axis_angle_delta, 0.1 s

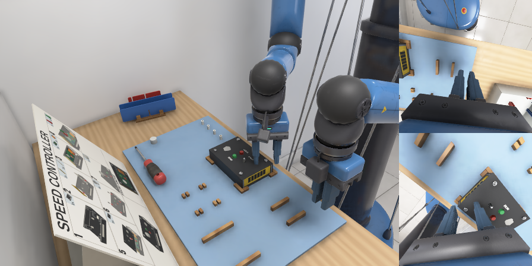R 365 17 57, -1 0 -100, 81 -58 -1, 40. L 391 213 95, 0 0 -100, 1 100 0, 12. Camera 774 460 566, -37 -73 -57, -85 52 -10

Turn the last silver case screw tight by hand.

right position: 0.1 -0.2 1.1; rotation: 0.04 0.00 1.00 0.2
left position: 0.0 0.0 0.0
